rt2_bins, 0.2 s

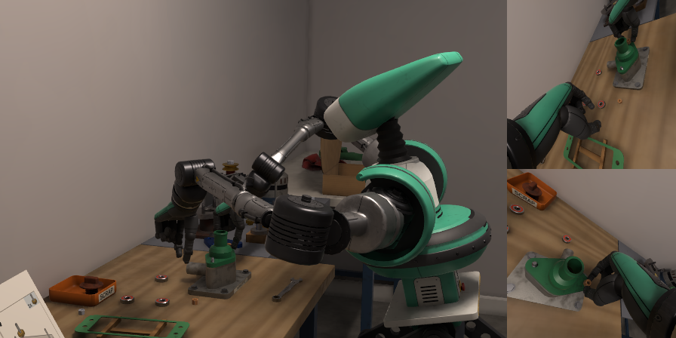R 487 -54 89, -2 0 -100, 98 -19 -2, 4, tips 15 33 124, 16 59 124, 7 45 63, -9 42 56, -22 42 51. L 493 215 137, 1 0 -100, -71 70 0, 15, tips 15 -26 124, 15 -68 126, 6 -44 74, -10 -40 66, -21 -39 59. Base. Camera -103 1554 575, 31 -94 -17, -95 -31 1

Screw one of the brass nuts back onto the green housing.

0 128 129 128 129 128 210 248 128 128 127 128 128 128 128 128 128 128 128 128 128 128 128 128 128 128 128 128 128 216 128 128 128 128 128 128 128 128 128 128 128 128 128 128 128 128 128 128
